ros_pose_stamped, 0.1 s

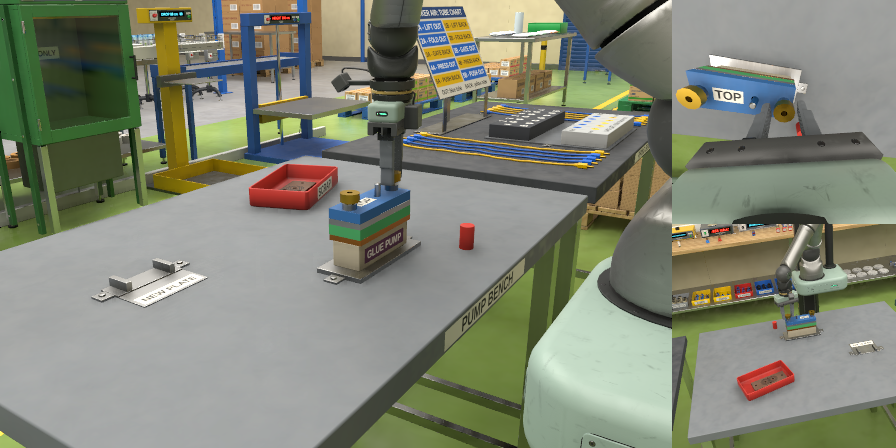R 500 -239 126, 0 -1 -100, 24 -97 0, 37. Base. Camera 6 637 383, 54 -78 -32, -83 -56 -1
pose: {position: {x: 0.5000, y: -0.2385, z: 0.1258}, orientation: {x: 0.993, y: 0.121, z: -0.001, w: 0.002}}
gripper: {position: 0.0371}
base: {forward: 0.0000, left: 0.0000, turn_left: 0.000}

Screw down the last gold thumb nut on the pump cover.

pose: {position: {x: 0.4999, y: -0.2387, z: 0.1268}, orientation: {x: 0.935, y: 0.354, z: -0.001, w: 0.003}}
gripper: {position: 0.0431}
base: {forward: 0.0000, left: -0.0001, turn_left: 0.000}
